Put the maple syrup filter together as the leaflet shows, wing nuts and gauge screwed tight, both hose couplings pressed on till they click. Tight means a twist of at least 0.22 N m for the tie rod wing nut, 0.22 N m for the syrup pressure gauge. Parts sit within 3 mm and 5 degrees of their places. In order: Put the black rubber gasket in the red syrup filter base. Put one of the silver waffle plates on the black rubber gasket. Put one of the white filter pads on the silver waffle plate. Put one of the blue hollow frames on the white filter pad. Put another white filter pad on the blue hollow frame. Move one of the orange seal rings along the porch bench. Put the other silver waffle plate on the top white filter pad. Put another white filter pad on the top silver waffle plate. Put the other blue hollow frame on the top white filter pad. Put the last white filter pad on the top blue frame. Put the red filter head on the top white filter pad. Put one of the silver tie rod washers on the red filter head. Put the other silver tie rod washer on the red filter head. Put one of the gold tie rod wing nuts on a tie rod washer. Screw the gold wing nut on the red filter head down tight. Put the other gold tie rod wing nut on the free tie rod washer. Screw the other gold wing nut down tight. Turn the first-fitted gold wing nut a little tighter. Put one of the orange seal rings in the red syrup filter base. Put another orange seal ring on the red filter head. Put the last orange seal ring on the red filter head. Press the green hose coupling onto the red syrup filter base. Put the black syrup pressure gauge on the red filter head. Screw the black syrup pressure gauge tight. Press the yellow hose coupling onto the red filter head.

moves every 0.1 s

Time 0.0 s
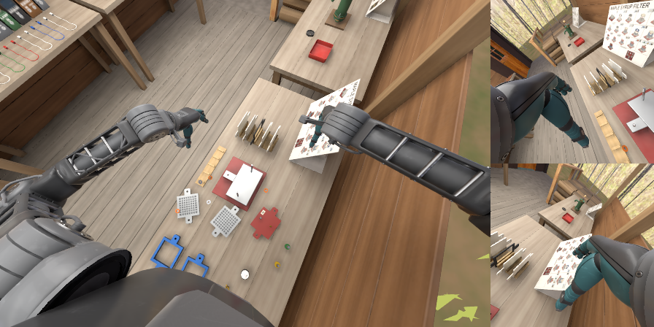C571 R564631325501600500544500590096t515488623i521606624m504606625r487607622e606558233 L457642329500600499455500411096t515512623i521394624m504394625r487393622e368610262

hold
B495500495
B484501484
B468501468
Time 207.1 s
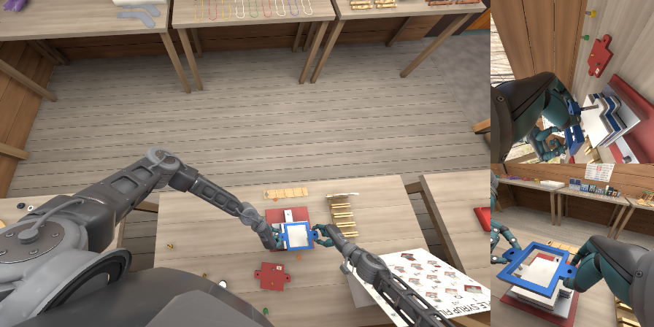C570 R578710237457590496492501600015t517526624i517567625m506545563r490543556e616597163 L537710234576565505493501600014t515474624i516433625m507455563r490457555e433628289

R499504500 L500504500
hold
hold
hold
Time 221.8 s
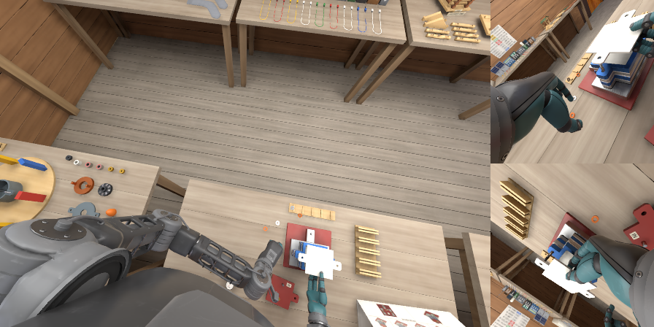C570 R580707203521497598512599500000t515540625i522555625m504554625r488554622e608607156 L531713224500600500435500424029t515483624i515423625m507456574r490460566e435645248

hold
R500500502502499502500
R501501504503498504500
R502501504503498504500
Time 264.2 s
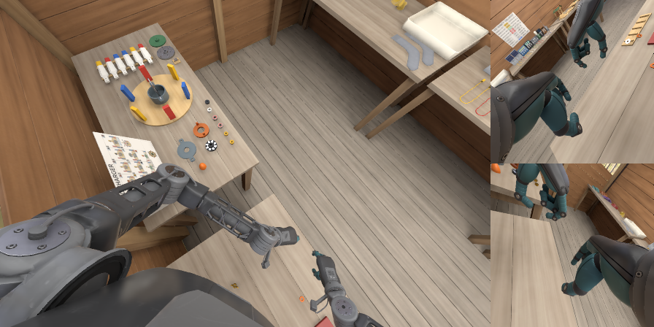C570 R574710213500600500510500599029t515516624i515577626m506543574r490540566e616590157 L541706237500600500400500493018t517476607i517430608m506457574r490460566e440634281

hold
hold
hold
hold
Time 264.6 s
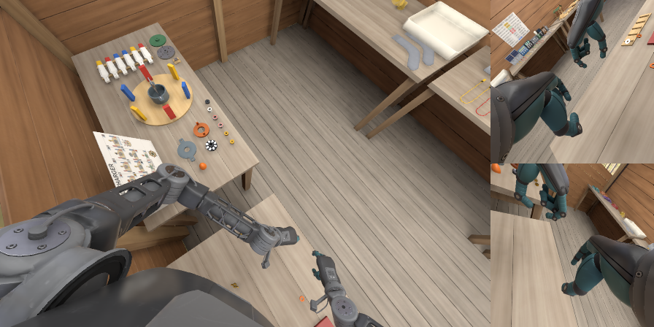C570 R574710212500600500510500599029t515516624i515577626m506543574r490540566e616590157 L541706237500600500400500493018t517476607i517430608m506457574r490460566e440634281

Rt500499500i500502500
Rt500492501i500510501
Rt500481501i500520500
Rt500476499i500521499
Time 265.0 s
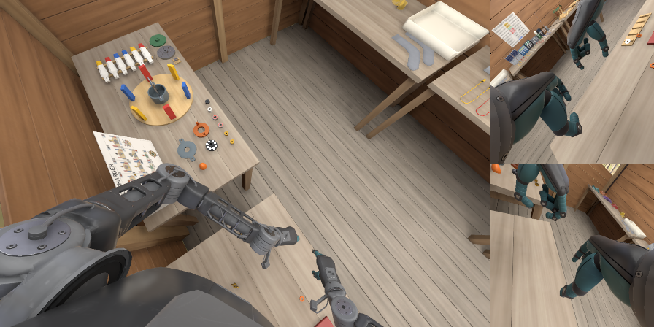C570 R574710212500600500510500599049t515504626i515592626m506543574r490540566e616590157 L541706237500600500400500493018t517476607i517430608m506457574r490460566e440634281

Rt500480497i500518497
Rt500488498
hold
hold
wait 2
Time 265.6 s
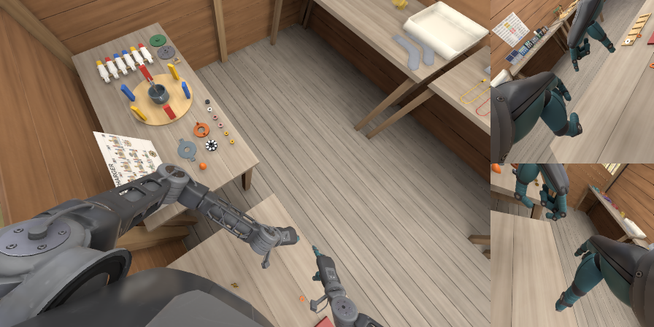C570 R574710212500600500510500599072t515488623i515605624m506543574r490540566e616590157 L541706237500600500400500493018t517476607i517430608m506457574r490460566e440634281

hold
hold
R505504494498492501500t500516502i500484501
R510508488495483503500t500517500i500482498
R515511484493477504500t500515498i500484495
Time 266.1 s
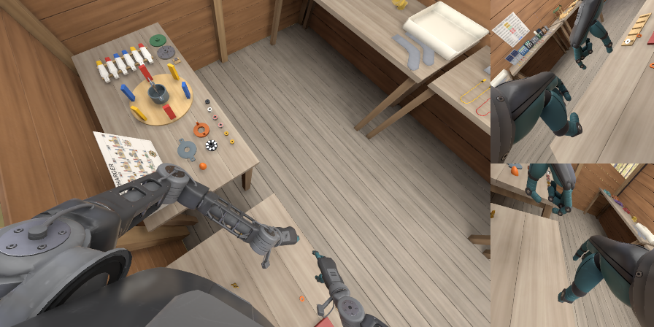C570 R576712209498600495495505600048t515502624i515589623m506543574r490540566e617588156 L541706237500600500400500493018t517476607i517430608m506457574r490460566e440634281

R515512483492474505500t500509492i501486483
R512510485494479504500t501511485i501489486
R509507490496486503500t500510486i501490490
R505505492496490502500t501511489i500498497
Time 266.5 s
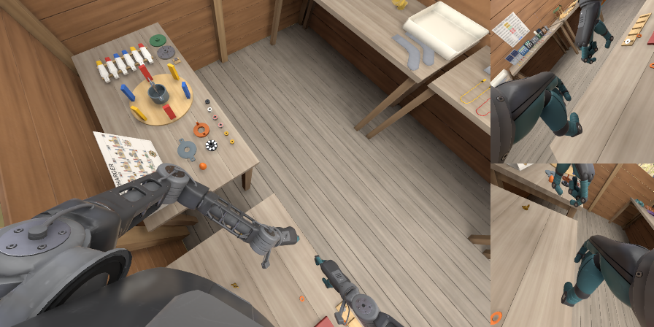C570 R581716203495599486467512594029t516515609i516575608m506543574r490540566e617586156 L541706237500600500400500493018t517476607i517430608m506457574r490460566e440634281

R505505494497491502500t500504495i501495499e497503495
R505505494497491502500t500504499e495505490
R506506490496491501500t500501500i500498500e494506489
R509507490496485502500t500499500i500499500
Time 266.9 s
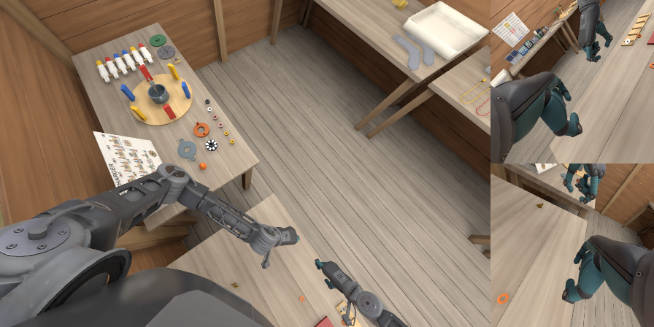C570 R583718200496598480454516587022t516520607i517571607m506543574r490540566e615588153 L541706237500600500400500493018t517476607i517430608m506457574r490460566e440634281

R513511484494477504500t500499500i500499500
R516514481492472506500t500502499i500496499m500500498r500500499
R517515479491471506500t500503500i500500501m500501500r500500501
R516515479491470505500i500498500m500500499r500500499
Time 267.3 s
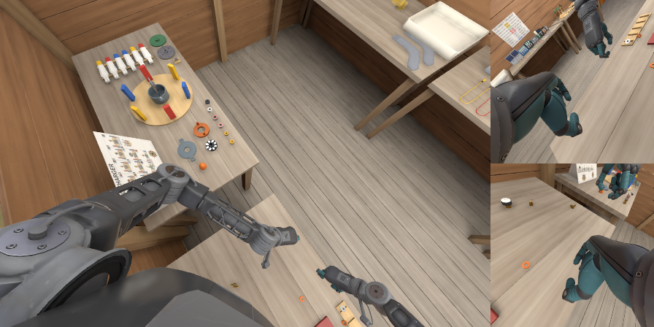C570 R590724191498594467422519560020t516521606i517570608m506544573r490540566e614594154 L541706237500600500400500493018t517476607i517430608m506457574r490460566e441634281

R516515479491470505500t501502500i500502500m500500501r500500501
R516515479491470505500i500501500
R515515479491470505500
R515515478490470504500
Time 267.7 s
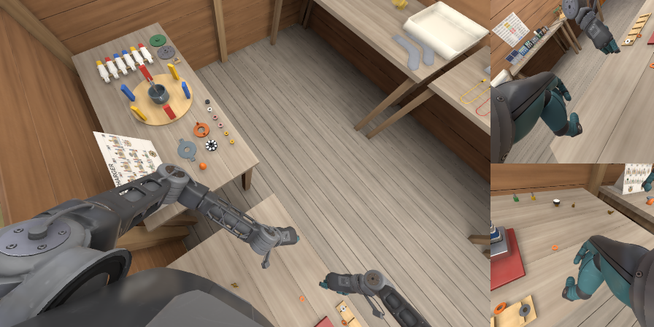C570 R596729182506591458405518524019t517523606i517571608m506544574r490540566e612604161 L541706237500600500400500493018t517476607i517430608m506457574r490460566e441634281

R515515478490470504500
R515515479491470504500e493521524
R515515478491470505500
R516515478491470504500
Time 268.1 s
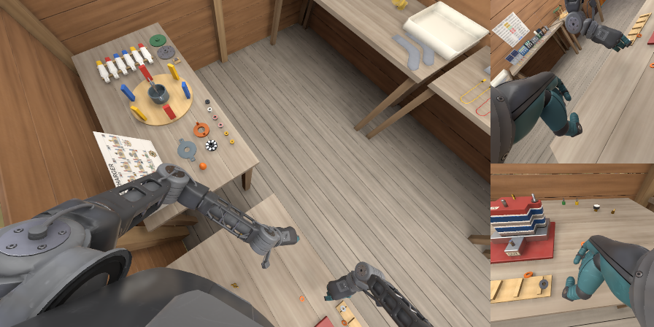C570 R604736172521585451404509475019t517523606i517571608m506544574r490540566e608613170 L541706237500600500400500493018t517476607i517430608m506457574r490460566e440634281

R515516477491471504500
R512513481492475504500
R509509486494481503500
R506506492497488501500
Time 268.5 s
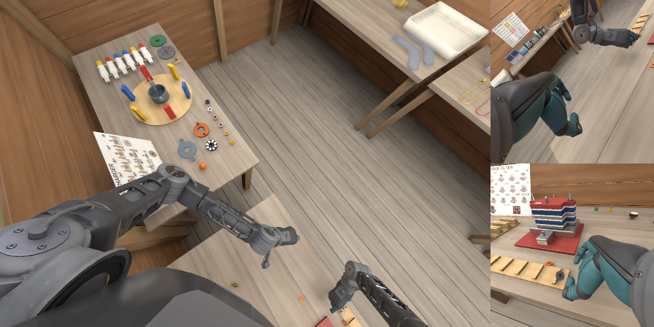C570 R609740165531582451415500447019t517523606i517571608m506544574r490540566e603620176 L541706237500600500400500493018t517476607i517430608m506457574r490460566e441634281

R503503496499494500500
R501501498
hold
hold
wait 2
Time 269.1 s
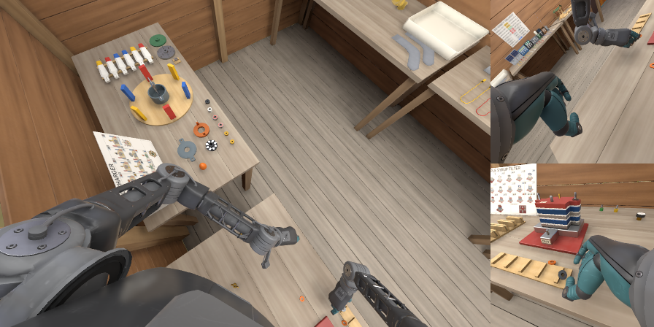C570 R609741164534581452418500442019t517523606i517571608m506544574r490540566e603621176 L541706237500600500400500493018t517476607i517430608m506457574r490460566e440634281

R503504495
R506508490
R506509489
R504508493
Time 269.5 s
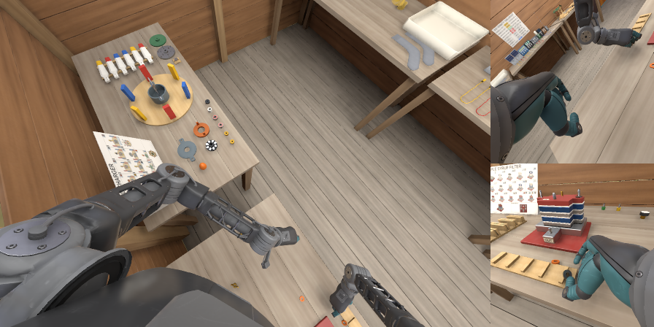C570 R611744160534581452418500442019t517523606i517571608m506544574r490540566e601623177 L541706237500600500400500493018t517476607i517430608m506457574r490460566e440634281

R503507495
R502506496
R501504498
R501502499
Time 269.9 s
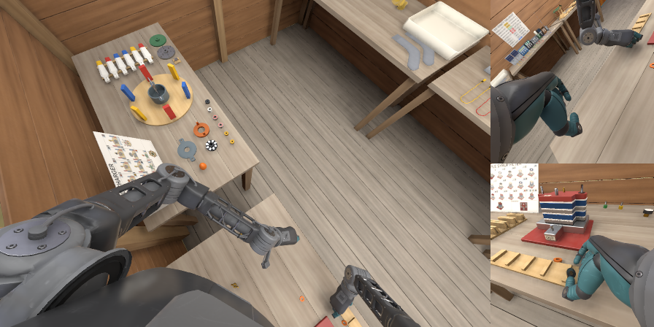C570 R612746159534581452418500442019t517523606i517571608m506544574r490540566e598625177 L541706237500600500400500493018t517476607i517430608m506457574r490460566e440634281

hold
hold
hold
R500501500
R501502500
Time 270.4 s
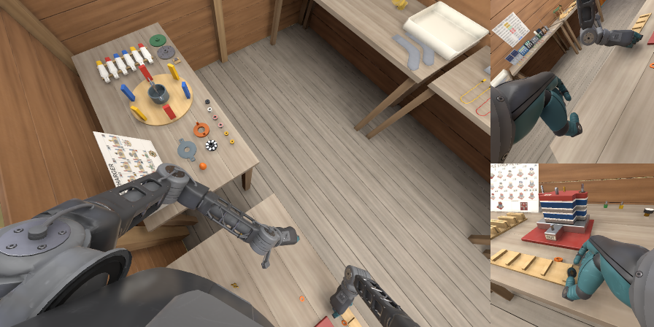C570 R612746158534581452418500442019t517523606i517571608m506544574r490540566e598626177 L541706237500600500400500493018t517476607i517430608m506457574r490460566e440634281

R501503499
R502503498
hold
R500500500
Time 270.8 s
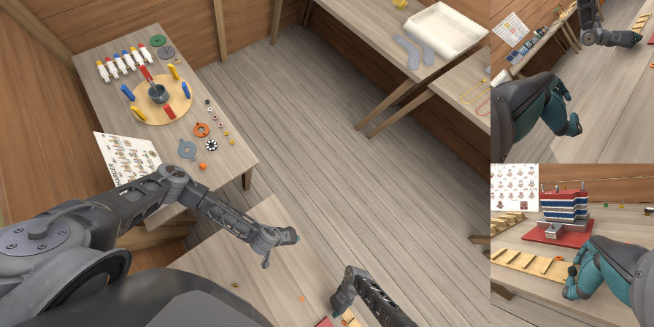C570 R613747158534581452418500442019t517523605i517571608m506544574r490540566e597627178 L541706237500600500400500493018t517476607i517430608m506457574r490460566e440634281

R500499500t499499501
Rt499499501
R500500499
hold
Rt500500501
Rt501504501i501495500
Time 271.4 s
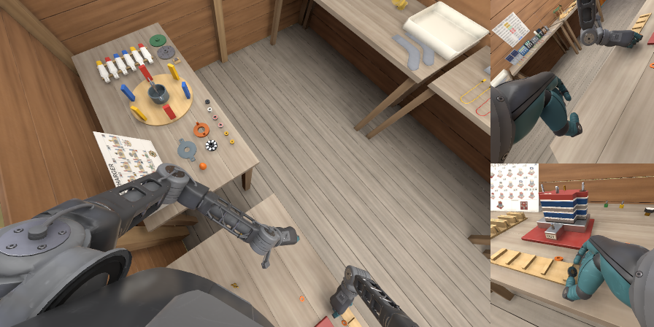C570 R613747158534581452418500442019t517523606i517571608m506544574r490540566e597626178 L541706237500600500400500493018t517476607i517430608m506457574r490460566e440634281

hold
R500500499t501504500i501495500
Rt500503500i499500500
hold
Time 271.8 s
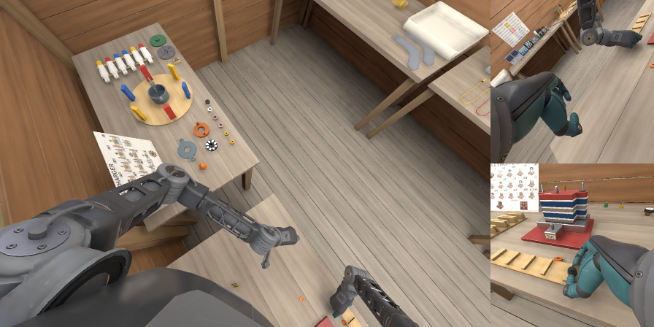C570 R613747158534581452418500442013t517527606i517568608m506544574r490540566e598626178 L541706237500600500400500493018t517476607i517430608m506457574r490460566e441634281

Rt500502500
Rt500499500i500497499
Rt500501499i501494498m500500497r500500497
hold
Rt501502499i501494498m500500497r500500497
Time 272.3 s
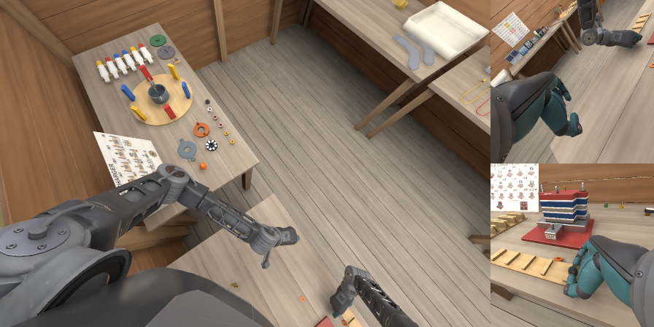C570 R612747158534581452418500442012t517528605i517566608m506544572r490540564e597626178 L541706237500600500400500493018t517476607i517430608m506457574r490460566e441634281

Rt501502500m500500497r500500497 L500500500
Rm500500497r500500497
Rt500501500m500500497r500500497
Rm500500497r500500497
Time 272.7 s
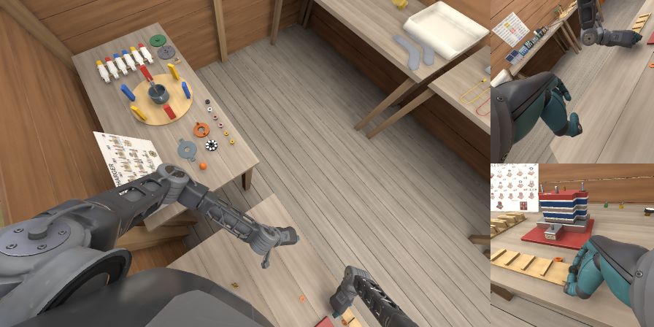C570 R612747158534581452418500442009t518530605i517566608m506544568r490540560e597626178 L541706237500600500400500493018t517476607i517430608m506457574r490460566e440634281

Rm500500497r500501498
hold
R502499501m500501498r500501499
R502495501r500501499
R503490501t500501500i501494498r500501499
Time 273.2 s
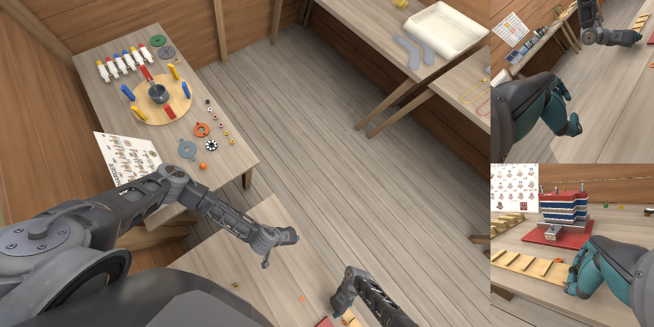C570 R612746158534581452418500442009t517530605i518564607m506545565r490542558e598626177 L541706237500600500400500493018t517476607i517430608m506457574r490460566e440634281

R503483501
R500482501t500502500
R499489500t500504501i500497502m500499510r500498509
hold
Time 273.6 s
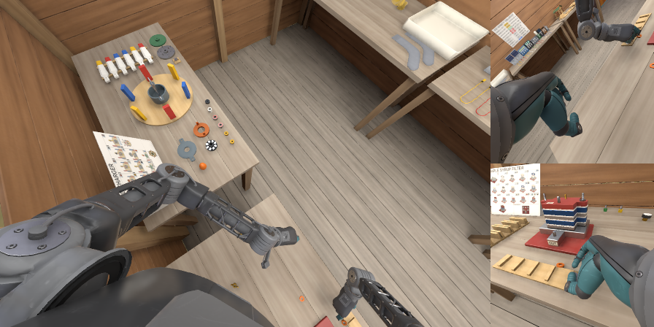C570 R613740158534581452418500442003t517533606i518559607m506543569r490540562e603620174 L541706237500600500400500493018t517476607i517430608m506457574r490460566e440634281

Rt500504501i500497502r500499507
R500500500t500503500i501495500
Rt500503500i501495500
Ri501495499
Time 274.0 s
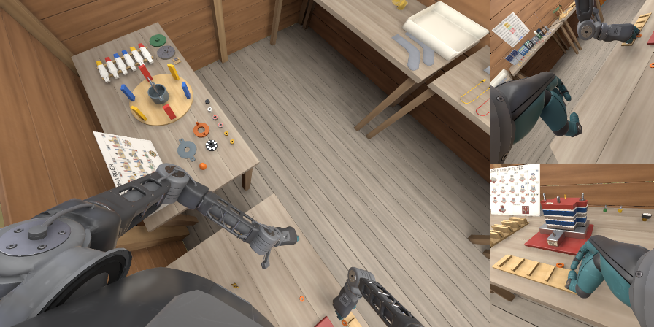C570 R613740158534581452418500442000t518536606i519554608m506544574r490540566e603620174 L541706237500600500400500493018t517476607i517430608m506457574r490460566e440634281

R499499500t500493500i498510500
R498496502t500487501i498516500
R497492504i498516500
R496490506t499492501
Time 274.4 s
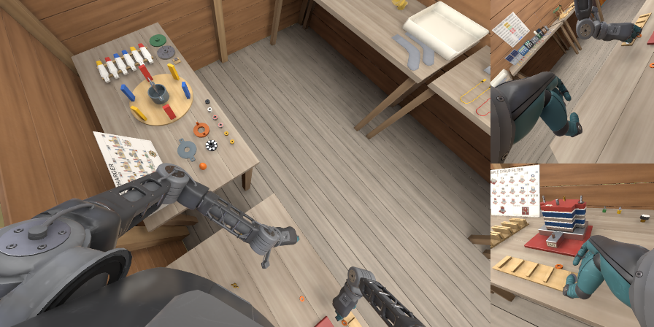C570 R612738159534581452418500442016t517525607i517568608m506544574r490540566e604618173 L541706237500600500400500493018t517476607i517430608m506457574r490460566e440634281

R496491506t499497499
R497492505
R497493504
R498496503
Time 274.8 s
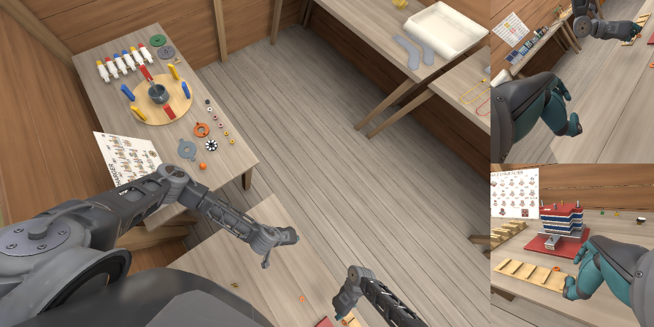C570 R610735161534581452418500442018t517524606i517570608m506544574r490540566e607616172 L541706237500600500400500493018t517476607i517430608m506457574r490460566e440634281

R499498501
hold
hold
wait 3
R503503500
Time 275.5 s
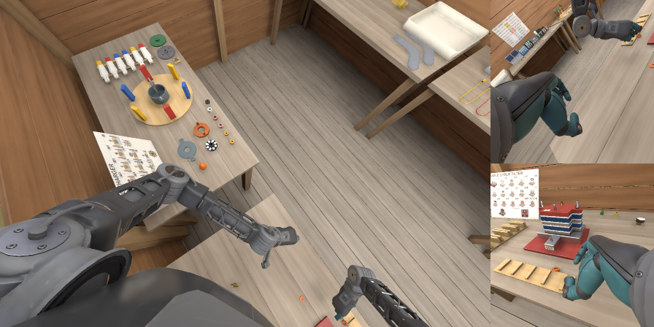C570 R610735161534581452418500442018t517524606i517570608m506544574r490540566e607615172 L541706237500600500400500493018t517476607i517430608m506457574r490460566e440634281

R506505500
R506505500
R505504499
R503503499
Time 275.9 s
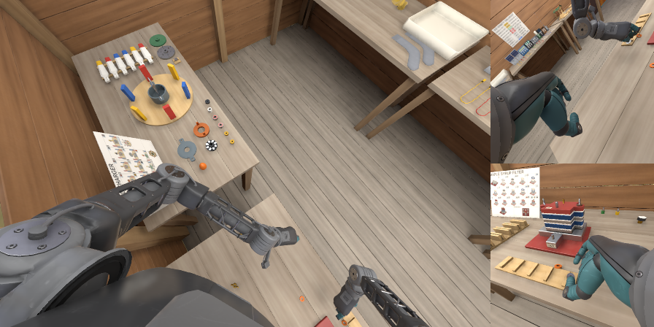C570 R612736161534581452418500442018t517524606i517570608m506544574r490540566e606617173 L541706237500600500400500493018t517476607i517430608m506457574r490460566e440634281

R502502500
hold
hold
R500500500
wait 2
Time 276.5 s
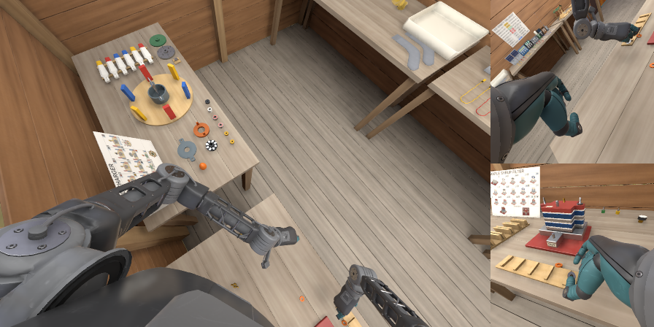C570 R613737161534581452418500442018t517524606i517570608m506544574r490540566e605618173 L541706237500600500400500493018t517476607i517430608m506457574r490460566e440634281

R497503500507501504500i500501500
R493506500513502509500
R494507499514502510500 L500500499
R494506501512502508500
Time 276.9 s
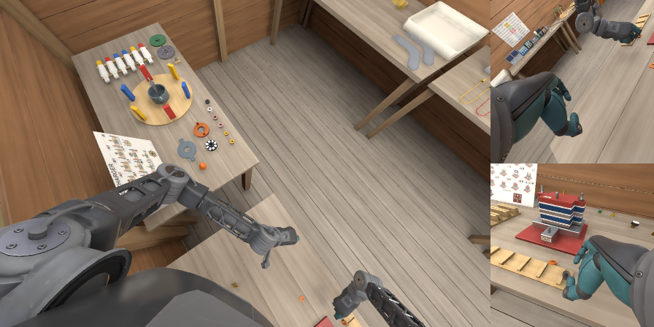C570 R610740162523591465417500444019t517524606i517571608m506544574r490540566e606615169 L541706237500600500400500493018t517476607i517430608m506457574r490460566e440634281

R496504502508502505500
R498502500504501503500
hold
hold
hold
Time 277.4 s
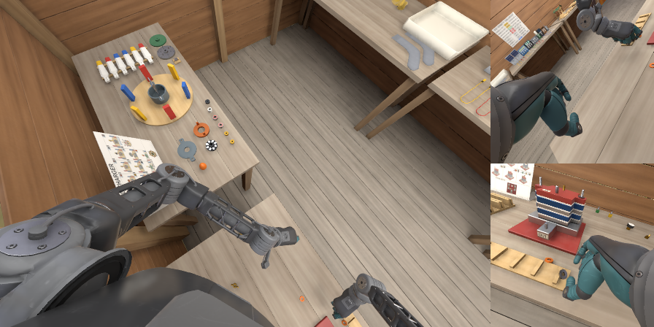C570 R609741162519593470416500445019t517524606i517571608m506544574r490540566e607614167 L541706237500600500400500493018t517476607i517430608m506457574r490460566e440634281

R501505496
R502510493
R502511492
R503509495
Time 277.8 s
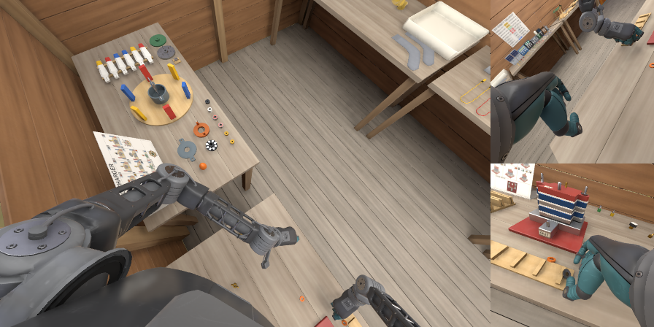C570 R610744160519593470416500445019t517524606i517571608m506544574r490540566e605617168 L541706237500600500400500493018t517476607i517430608m506457574r490460566e440634281

R502508497
R501507498
R501504498
R501502499
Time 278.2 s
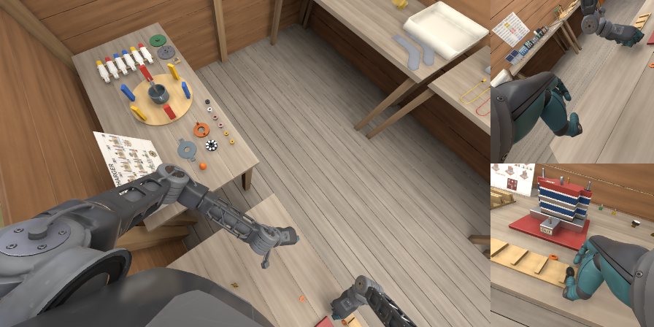C570 R610747159519593470416500445019t517524606i517571608m506544574r490540566e603619169 L541706237500600500400500493018t517476607i517430608m506457574r490460566e440634281

hold
hold
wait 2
R500501499
R501502499
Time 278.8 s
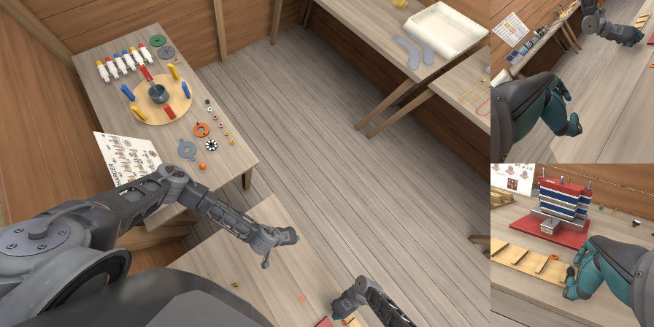C570 R611747159519593470416500445019t517524606i517571608m506544574r490540566e603620169 L541706237500600500400500493018t517476607i517430608m506457574r490460566e440634281

R501503499
R501503499
hold
R500500500
Rt500499501
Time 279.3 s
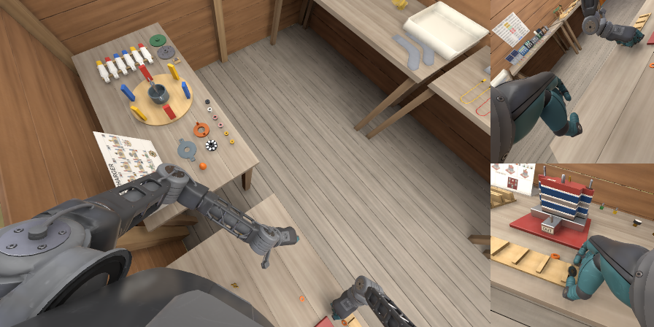C570 R611748158519593470416500445019t517523606i517571608m506544574r490540566e602621169 L541706237500600500400500493018t517476607i517430608m506457574r490460566e440634281

hold
R499500500
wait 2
Rt500503501i500496500
Rt500505500i500495500
Ri500495500
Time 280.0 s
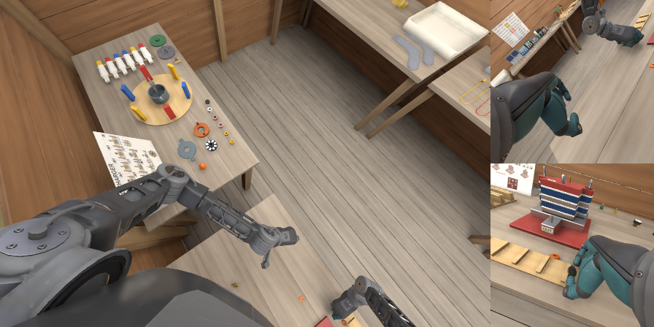C570 R611748158519593470416500445014t517526607i517567608m506544574r490540566e602620169 L541706237500600500400500493018t517476607i517430608m506457574r490460566e440634281

Ri501495500
Ri501495500
Rt501502500i501495500
Rt500502500i500495500
